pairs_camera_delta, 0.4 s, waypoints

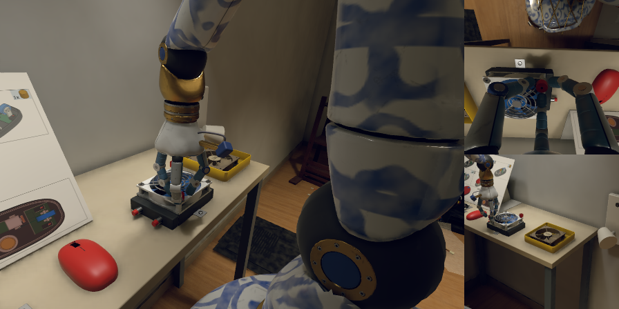R -104 73 483, -11 91 39, -83 13 -54, 27, tips 0 -21 146, 19 11 146, -18 11 146. Base. Camera 342, 11 -92 -38

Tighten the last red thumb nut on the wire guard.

position x=+0 y=+2 z=+1 rotation rx=+5.8 ry=-51.0 rz=-21.7 grip=-1 thumb thumb_x=+0 thumb_y=+1 thumb_z=+0 index index_x=-1 index_y=-1 index_z=+0 middle middle_x=+1 middle_y=-1 middle_z=+0 | base forward=+0 left=+0 turn_left=+0.0
